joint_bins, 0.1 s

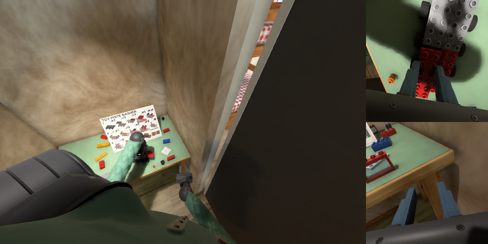R joints 3 12 -64 92 -59 -35 78, 505 210 -7, 82 47 -33, 48 -88 -5, 35. L joints -18 18 19 116 22 -103 109, 440 509 70, 0 0 -100, 89 47 0, 25. Torso joints 901. Base. Head 25 45. Camera 130 39 912, 64 30 -71, 42 -91 0

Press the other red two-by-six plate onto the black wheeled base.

128 128 128 128 128 128 128 80 128 127 129 126 129 130 127 1 128 128 128 128 128 128
